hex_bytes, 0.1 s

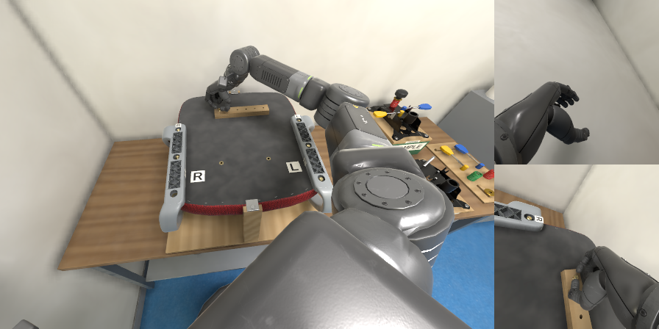R -105 435 632, 0 100 0, -88 0 47, 6, tips 18 32 106, 18 62 108, 6 44 74, -10 40 66, -21 39 59. L -512 357 66, -59 29 75, 37 93 -6, 60, tips 15 -9 124, 21 -84 125, 4 -84 125, -13 -85 121, -28 -87 109. Base. Head -43 50. Camera 709, 0 77 64, 100 0 0

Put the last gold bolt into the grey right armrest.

800800800800800800FFF8008208008077DB8018008008008008008008008008008008008008008008005FE800800800800800800800800800800800800800800800800800800800800
